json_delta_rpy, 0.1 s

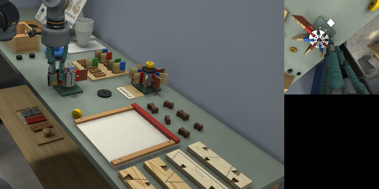R 361 -155 72, 0 0 -100, -2 -100 0, 25. Base. Camera -134 -1292 685, 56 68 -47, 81 -58 12

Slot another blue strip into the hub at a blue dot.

{"arm": {"position": {"x": 0.0, "y": 0.0, "z": 9.5}}}
